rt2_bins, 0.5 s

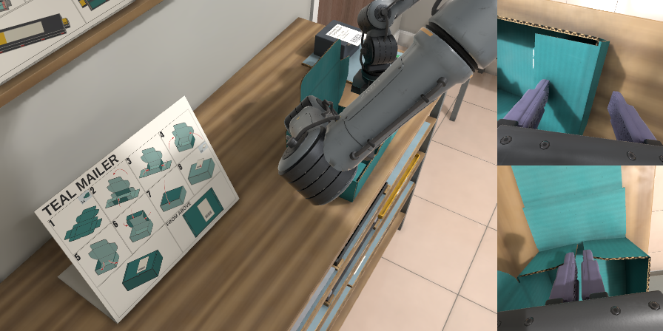R 316 -156 926, 1 0 -100, -100 -3 -1, 11. L 300 82 918, 1 -33 -95, -2 95 -33, 80. Base. Camera -25 941 1872, 38 -58 -72, -84 -55 -1

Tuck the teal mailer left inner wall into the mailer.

0 128 128 128 128 128 128 220 128 130 102 189 130 128 159 128 128 128
